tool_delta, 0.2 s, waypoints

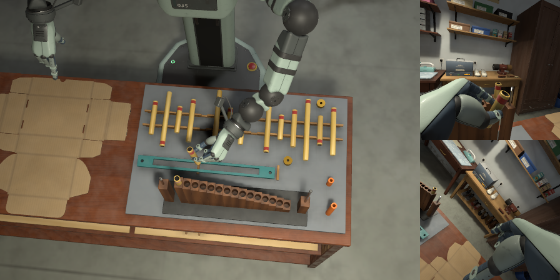R -432 1130 619, 0 100 0, -10 0 -100, 60, tips 13 -11 103, 13 88 104, 5 37 63, -9 34 56. L -112 1416 459, -86 49 -10, 1 22 98, 5, tips 13 -28 104, 13 -53 105, 6 -38 53, -9 -36 47. Base. Camera 1664, -5 94 33, 100 5 0

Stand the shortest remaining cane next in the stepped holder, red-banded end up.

R500500500500500500499t500500500i500501500m500500500r500500500 L510470494511517478495t501490497i501510497m500500501r500500500 B500500500
